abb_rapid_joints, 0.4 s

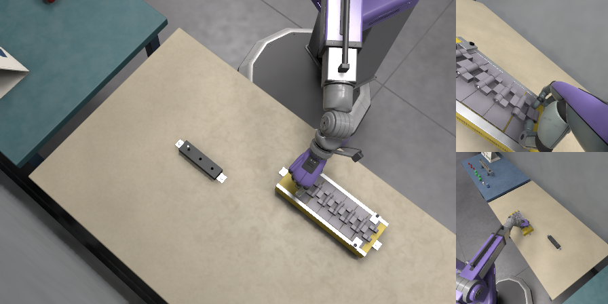R joints -59 78 66 -25 -49 49, 421 522 44, -3 4 -100, 93 38 -1, 9, tips 17 27 105, 17 68 105, 7 33 73, -8 28 67, -17 31 59. Torso joints 699. Base. Camera 801 751 1426, -16 -29 -95, -88 47 1
MoveAbsJ [-58.5,78.1,66.4,-25.1,-48.9,48.9], vmax, fine, tool0;
g_MoveTo 8.8;
Set_thumb [17.5,26.6,104.7];
Set_index [17.4,67.8,105.5];
Set_middle [6.9,33.0,72.8];
Set_ring [-8.1,28.1,66.7];
Set_little [-17.1,30.5,58.6];
Set_torso [699.0];
Set_base [0.0,0.0,0.0];

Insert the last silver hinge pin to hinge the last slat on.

MoveAbsJ [-56.7,82.6,96.6,-30.5,-65.2,47.7], vmax, fine, tool0;
g_MoveTo 10.1;
Set_thumb [17.4,26.6,104.7];
Set_index [17.1,68.2,105.7];
Set_middle [6.9,35.0,80.8];
Set_ring [-8.1,29.1,72.7];
Set_little [-17.1,31.5,67.0];
Set_base [0.1,-0.2,0.0];
